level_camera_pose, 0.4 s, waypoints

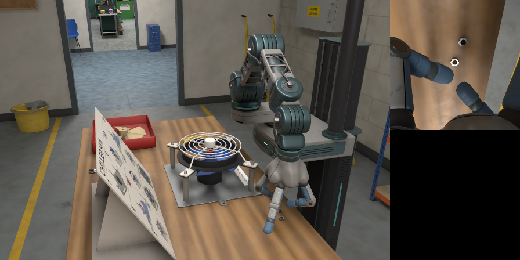R 237 560 787, 0 100 0, 86 0 -51, 13, tips 0 -16 127, 124 0 138, 0 16 127, -124 0 138. Base. Camera 597, 0 38 92, 100 1 0
R559640447500600500586500449013t500500500i500500500m500500500r500500500 B500500500

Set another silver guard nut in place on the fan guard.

R559653447500600500595500468013r500500501
